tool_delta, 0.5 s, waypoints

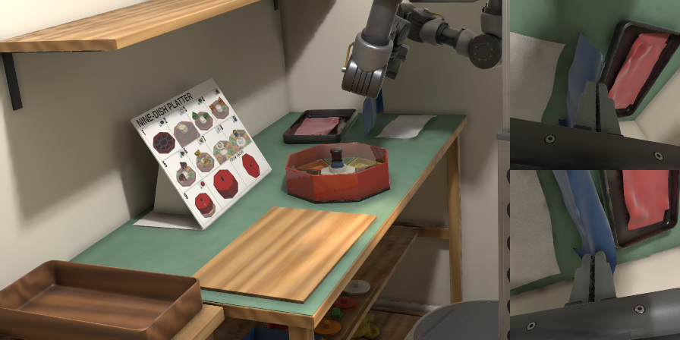R 338 550 2467, -36 93 11, -88 -37 29, 3. L 284 550 2296, -33 90 28, -88 -40 25, 2. Base. Camera 695, -3 31 95, 99 10 0

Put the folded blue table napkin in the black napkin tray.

R500492521500500500503 L503492520500500500498 B500500500
